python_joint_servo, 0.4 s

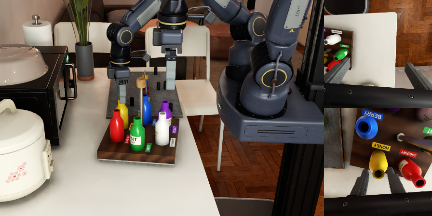R joints -31 61 -6 74 -15 56 23, 517 48 889, 0 0 -100, -27 96 0, 36. L joints 0 -2 -16 99 -20 78 -12, 349 383 1109, 0 0 -100, 0 100 0, 110. Torso joints 529. Base. Camera 348 1308 1474, 2 -90 -44, -100 -3 2
right.servo_j([-0.549, 1.062, -0.097, 1.292, -0.270, 0.973, 0.396])
right.gripper.move(0.036)
left.servo_j([-0.008, -0.034, -0.279, 1.724, -0.354, 1.365, -0.213])
left.gripper.move(0.110)
torso.move(0.529)
base.move(0.000, 0.000, 0.000)

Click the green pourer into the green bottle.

right.servo_j([-0.504, 0.893, -0.088, 1.459, -0.303, 0.965, 0.276])
right.gripper.move(0.046)
